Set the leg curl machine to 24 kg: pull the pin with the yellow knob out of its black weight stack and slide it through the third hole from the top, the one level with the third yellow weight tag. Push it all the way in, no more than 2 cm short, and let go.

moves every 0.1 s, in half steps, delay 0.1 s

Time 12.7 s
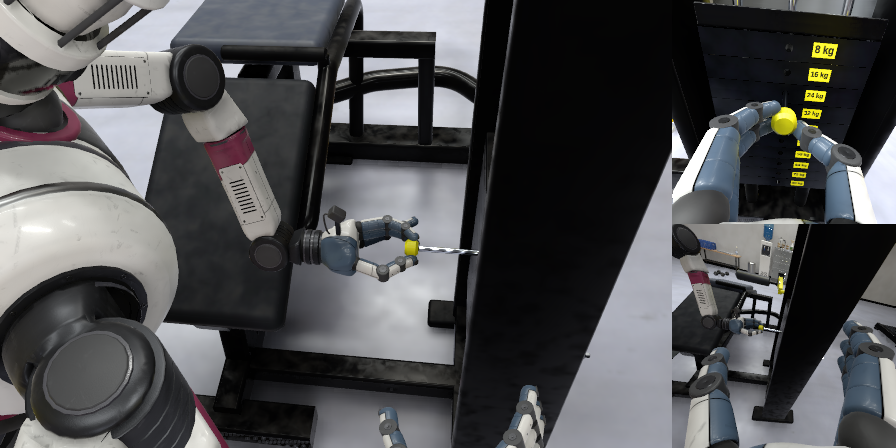C551 R518669319517519597595471489126t500425645i523574647m500574647r477574647e451626217 L514733420599499488488500401017t500517644i523487646m500483646r477417643e430663452

L544500493
L542500492
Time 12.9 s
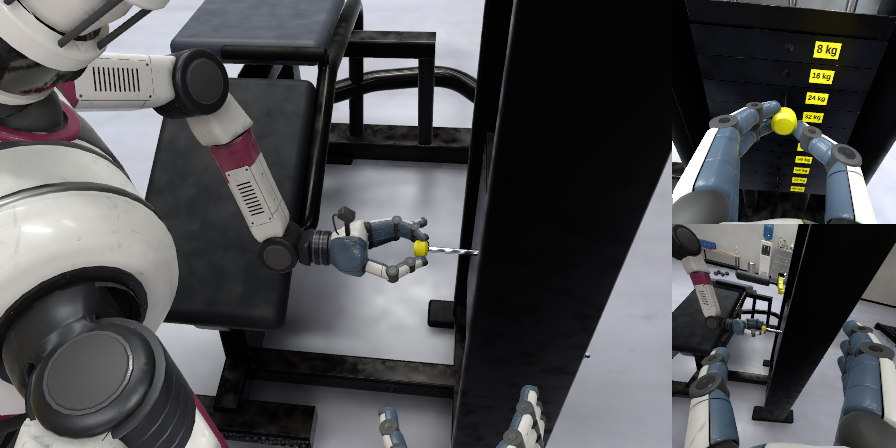C551 R518669319517519597595471489126t500425645i523574647m500574647r477574647e451626217 L518733419599499487487500401017t500517644i523487646m500483646r477417643e432663450

L538498494
L529496496
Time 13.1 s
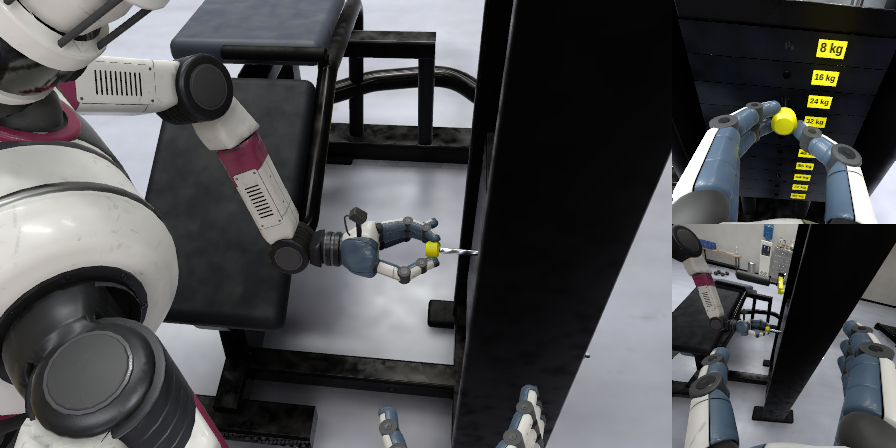C551 R518669319517519597595471489126t500425645i523574647m500574647r477574647e451626217 L523734418599499487487500401017t500517644i523487646m500483646r477417643e434664447

L519498498
L515500499
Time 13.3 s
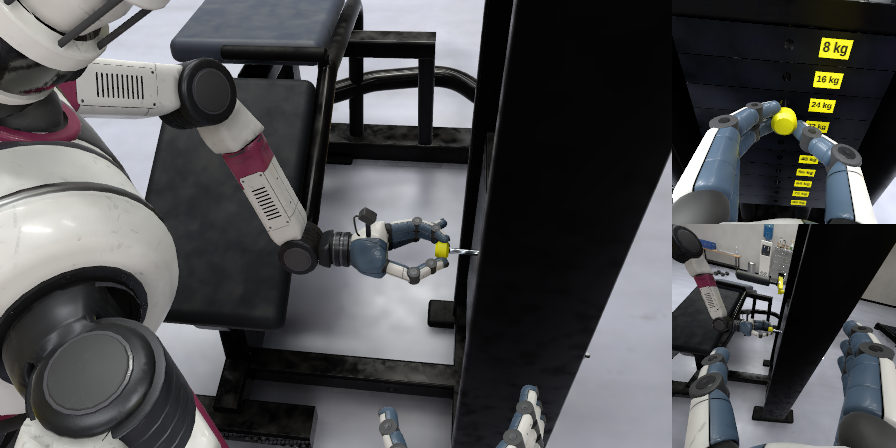C551 R518669319517519597595471489126t500425645i523574647m500574647r477574647e451626217 L526733418599499487487500401017t500517644i523487646m500483646r477417643e435664445

L511500498
L508498500
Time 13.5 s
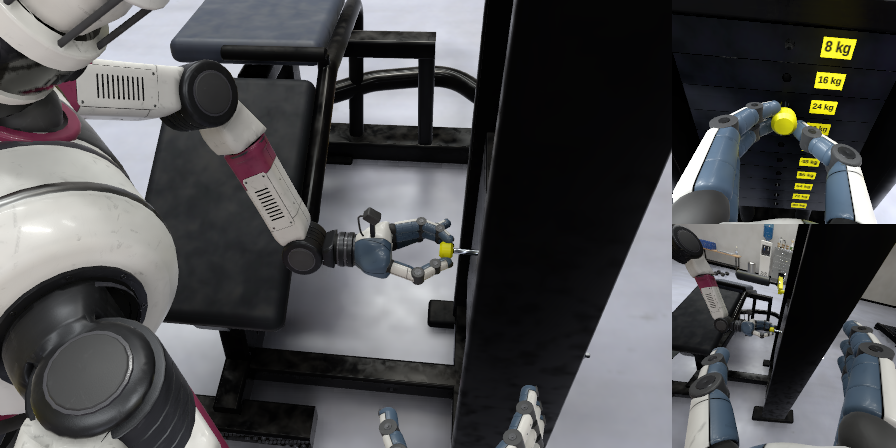C551 R518669319517519597595471489126t500425645i523574647m500574647r477574647e451626217 L527733418599499487487500401017t500517644i523487646m500483646r477417643e436665444

L504500499
hold
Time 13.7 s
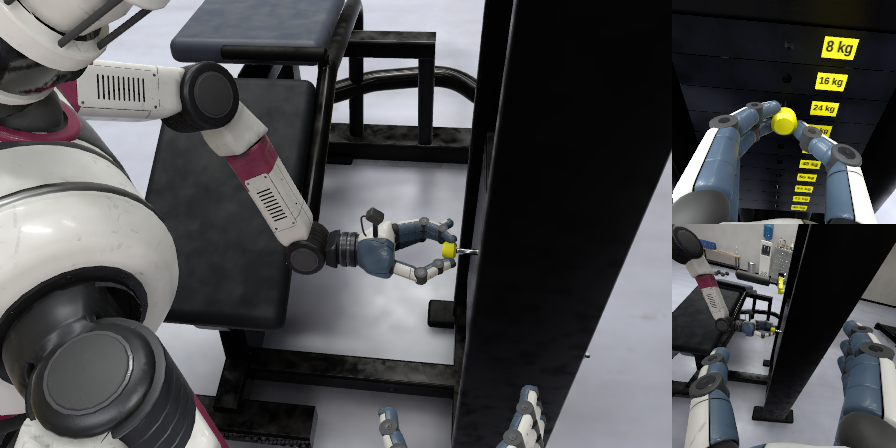C551 R518669319517519597595471489126t500425645i523574647m500574647r477574647e451626217 L528733418599499488488500401017t500517644i523487646m500483646r477417643e436665444

L500500500
hold
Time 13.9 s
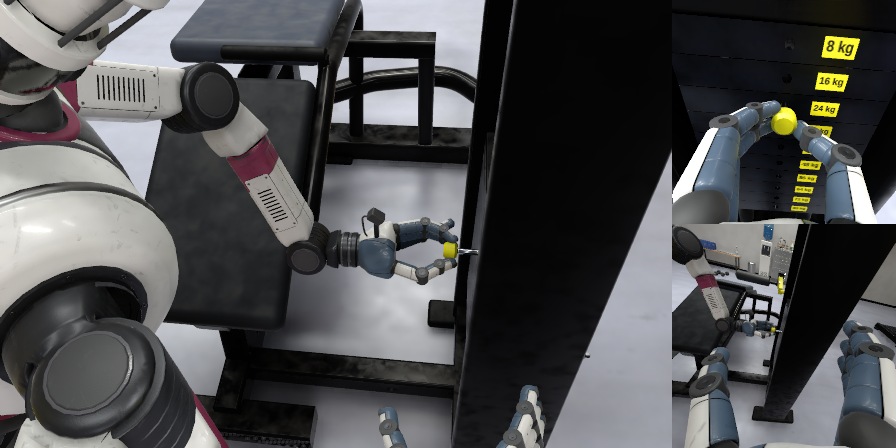C551 R518669319517519597595471489126t500425645i523574647m500574647r477574647e451626217 L529733417599499488488500401017t500517644i523487646m500483646r477417643e436665444

hold
L517500497
L532500494
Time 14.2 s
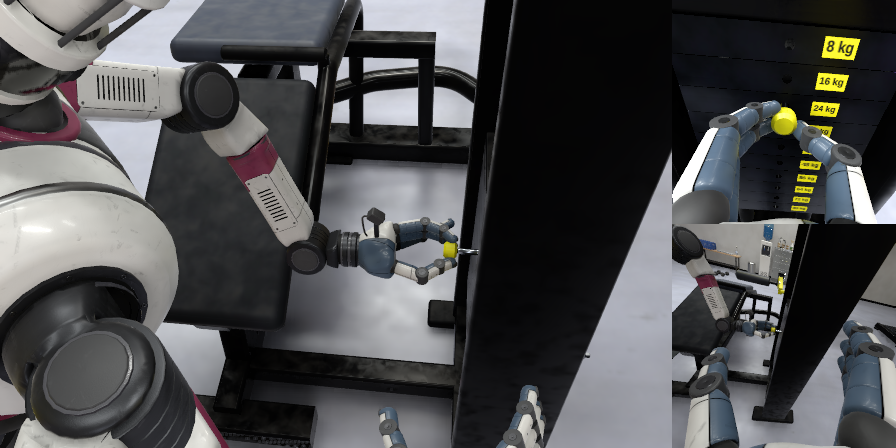C551 R518669319517519597595471489126t500425645i523574647m500574647r477574647e451626217 L529733418599499488488500401017t500517644i523487646m500483646r477417643e436665444

L536500493
L527500495500498500500
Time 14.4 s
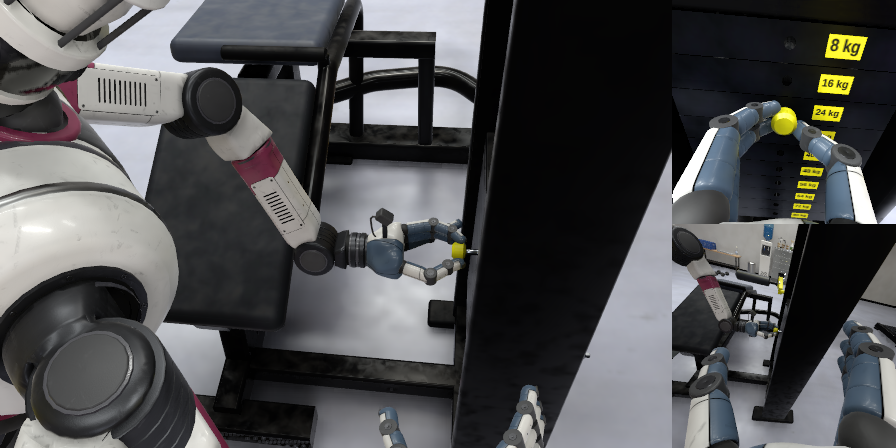C551 R518669319517519597595471489126t500425645i523574647m500574647r477574647e451626217 L533733417599499487487500401017t500517644i523487646m500483646r477417643e437665441

L517500497
hold
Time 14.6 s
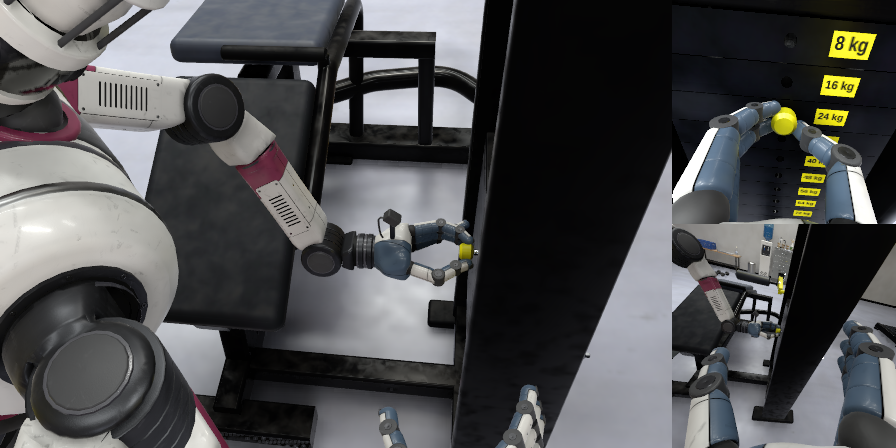C551 R518669319517519597595471489126t500425645i523574647m500574647r477574647e451626217 L535733416599499488488500401017t500517644i523487646m500483646r477417643e438666439

hold
hold
L498500502t500487495i500510496m500512496r500497498
